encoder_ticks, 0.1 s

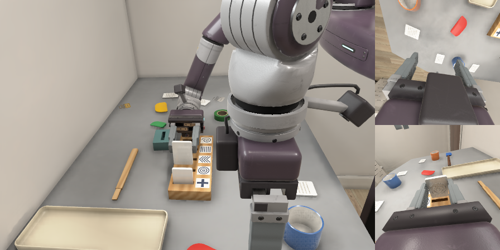R joints -4 92 23 41 -91 -77 -156, 496 62 98, 1 98 -21, 100 -1 1, 49. L joints 35 28 26 102 0 24 -35, 360 399 230, 0 0 -100, 0 -100 0, 94. Torso joints 817. Base. Camera 402 628 484, 12 -86 -49, -99 -10 -6
1999,3092,2307,2514,1018,1173,279,49,2448,2361,2346,3210,2049,2323,1647,94,817,0,0,2048

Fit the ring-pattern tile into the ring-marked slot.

1998,3101,2303,2508,1019,1172,281,39,2448,2361,2346,3210,2049,2323,1647,94,817,0,0,2048
